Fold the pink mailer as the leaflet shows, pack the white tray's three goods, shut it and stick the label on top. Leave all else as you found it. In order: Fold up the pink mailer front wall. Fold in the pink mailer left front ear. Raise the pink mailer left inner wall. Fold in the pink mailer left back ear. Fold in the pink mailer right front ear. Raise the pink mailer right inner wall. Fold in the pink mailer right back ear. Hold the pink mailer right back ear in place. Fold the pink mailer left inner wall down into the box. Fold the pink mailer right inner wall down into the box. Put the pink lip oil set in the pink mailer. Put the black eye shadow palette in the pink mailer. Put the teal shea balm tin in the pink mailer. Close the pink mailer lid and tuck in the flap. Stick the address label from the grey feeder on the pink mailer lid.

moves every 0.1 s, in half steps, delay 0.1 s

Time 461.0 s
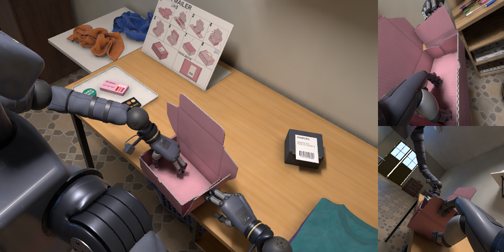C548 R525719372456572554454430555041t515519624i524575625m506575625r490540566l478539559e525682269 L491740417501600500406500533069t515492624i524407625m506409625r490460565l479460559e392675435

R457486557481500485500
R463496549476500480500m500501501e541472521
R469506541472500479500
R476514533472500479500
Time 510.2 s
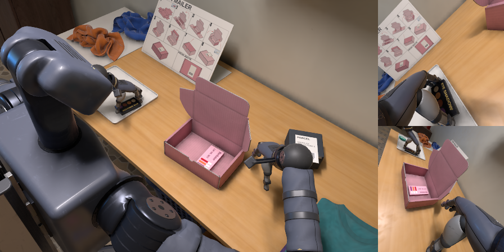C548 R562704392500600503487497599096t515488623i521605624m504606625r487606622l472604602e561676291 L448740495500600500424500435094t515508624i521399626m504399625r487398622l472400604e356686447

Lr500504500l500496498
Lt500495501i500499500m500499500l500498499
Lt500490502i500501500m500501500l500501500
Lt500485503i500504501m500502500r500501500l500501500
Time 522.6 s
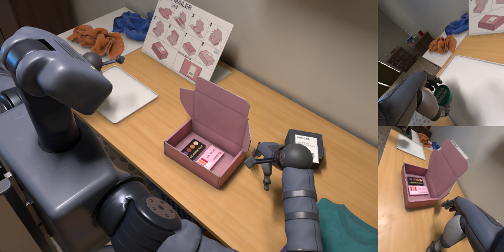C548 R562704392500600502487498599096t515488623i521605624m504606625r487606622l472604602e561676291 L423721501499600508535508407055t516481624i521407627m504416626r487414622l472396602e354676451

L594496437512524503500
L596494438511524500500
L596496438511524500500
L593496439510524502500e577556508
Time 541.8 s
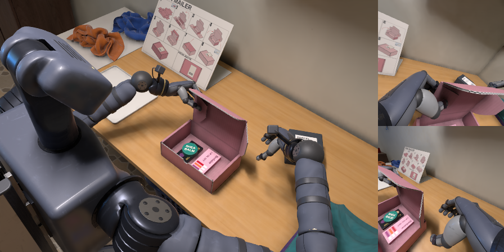C548 R565703410452585520536498593058t515510625i521583625m504583625r487584621l473585609e566669300 L520702458571547447438504421002t516470623i521453624m503453625r488452620l473451608e403718439

R472508509498498504500
hold
hold
hold
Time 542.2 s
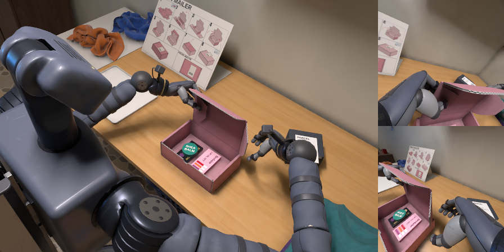C548 R559705412449584519534500594058t515510625i521583625m504583625r487584621l473585609e566670301 L520702458571547447438504421002t515470623i521453624m503453625r488452620l473451608e403718439

R487498481500508500500
R474496466500514500500 L501508498
R469496471500510500500 L501508498
R473498488 L501510498
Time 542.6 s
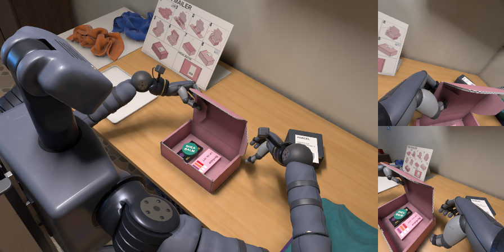C548 R557705408450584521539500592058t515510625i521583625m504583625r487584621l473585609e565669295 L520702458571547447438504421002t515470623i521453624m503453625r488452620l473451608e403718439

R477502498
R478502501 L503512499
R474500504
R473500507 L501512498t498475491r500503498
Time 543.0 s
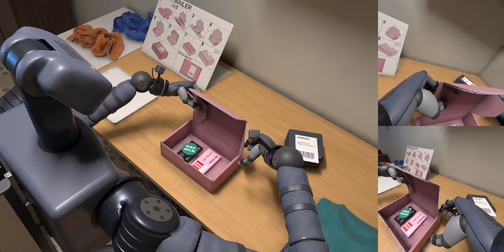C548 R551704406451584522540500591058t515510625i521583625m504583625r487584621l473585609e565668293 L520702458571546447438504421002t515470623i521453624m503453625r489452620l473451608e403718438

R472500514
R474502515 L501512498502500501500
R478506505 L494512493507500494500
R485508493500500500500 L489512486514500489500
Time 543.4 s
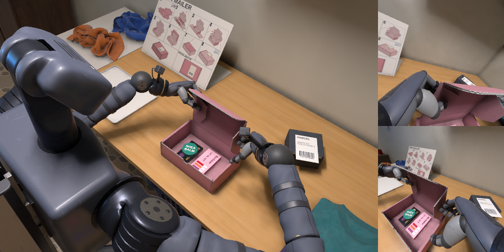C548 R545704409451584522540500591058t515510625i521583625m504583625r487584621l473585609e565669295 L519702458571546447438506421002t515470623i521453624m503454625r488453620l473451608e402718438

R488510488 L486512483519498487500
R486512487e498494486 L486512483521498483500
R486514487 L484514482522500481500
R486516487 L483516479524500480500
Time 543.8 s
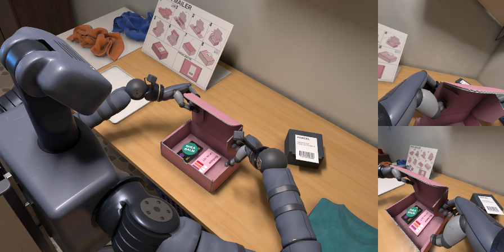C548 R542707406451584522541500591058t515510625i521583625m504583625r487584621l473585609e564669292 L516702455577544454441524423002t515470623i521453624m503454625r488453619l473451608e395720432

R488518488 L483518479524500480500
R488520488 L483520479524500480500
R488520488 L486520478524500480500
R490520489 L486522478525500478500
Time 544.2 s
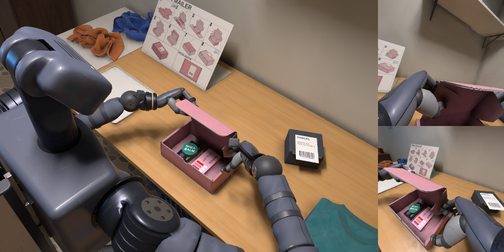C548 R539710403451584522541500591058t515510625i521583625m504583625r487584621l473585609e563669289 L513703451584539462446547430002t515470623i521453624m503454625r488453619l473451608e385719431

R491522491i501500500 L488524479523500478500
R491524491 L488526483522500479500
R493522492 L488526488521500483500
R496518494i501501500 L489524491517500486500
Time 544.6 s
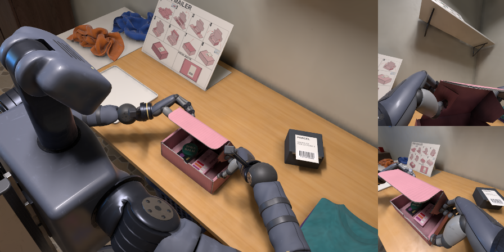C548 R537715400451584522541500591058t515510625i521582625m504583625r487584621l473585609e562670287 L510706447590530467456567440002t516470623i521453624m503454625r488453619l473451608e377704447

R498512499 L494520495510500493500t496475491r501503498
hold
hold
hold
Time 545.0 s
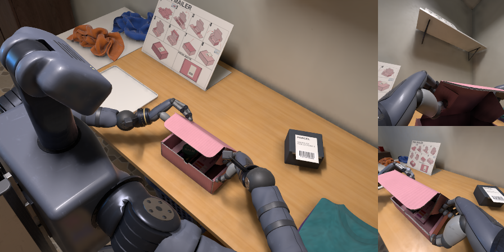C548 R536717399451584522541500591057t515510625i521582625m504583625r487584621l473585609e562671287 L508707446591527469459572444002t515470623i521453624m503453625r488453619l473451608e377703448

R517490492498502499500t500502499i500499500m500499500r501498500l500498500
R530476483495502498500t500510499i500495500m500497500
R520442494487506490500t501518498i500490500m500495500l500499500
R501414513477512483500t500499500i500501500m500499500
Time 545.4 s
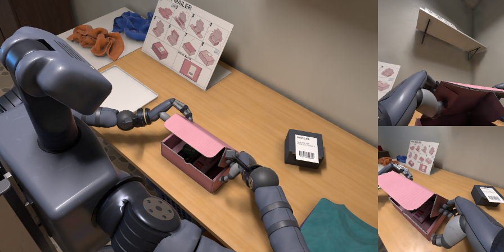C548 R540713397452586520542502591050t515516624i521579625m504581625r488582621l473584609e562667286 L508707446591527469459572444002t515470623i521453624m503453625r489453619l473451608e377703448

R490402526472514479500m500501500
R486406531470514478500t499490501e533466602
R471426540471514481500e528462622
R454450549471512481500
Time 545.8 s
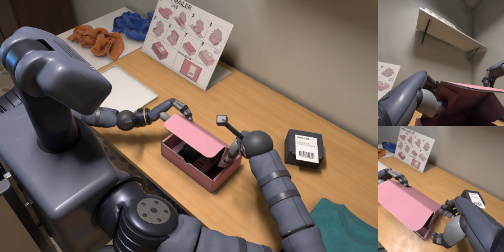C548 R538693402468594507552512584053t515513624i521581625m504581625r488582621l473584609e569661307 L508707446591527469459572444002t515470623i521453624m503453625r489453619l473451608e377703448

R438478560471512481500
R429498565476512480500
R430514563479510484500
R441522553482508487500
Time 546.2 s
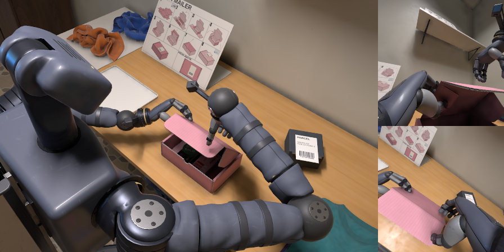C548 R526689412480598492561519577054t515512625i521581625m504581625r488582621l473584609e568657333 L508707446591527469459572444002t515470623i521453624m503453625r489453619l473451608e377702448

R466532533489506491500
R488538512e490508522
R499528502
hold
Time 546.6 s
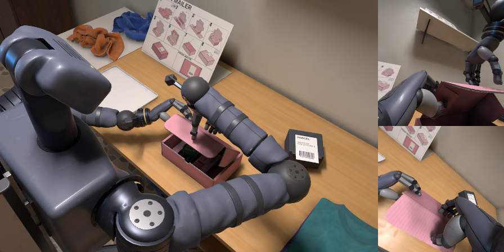C548 R518695419486598484566521572054t515512625i521581625m504581625r488582621l473584609e562657349 L508707446591527469459572444002t515470623i521453624m503453625r489453619l473451608e377703448

hold
hold
hold
hold
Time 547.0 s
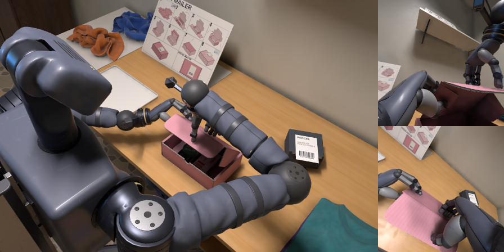C548 R518696419486598485566521572054t515512625i521581625m504581625r488582621l473584609e562657349 L508707446591527469459572444002t515470623i521453624m503453625r489453619l473451608e377703448

R504502502
Lt496476490m502514491
hold
hold
L499512502t497487496i499509496m500507496r500502499
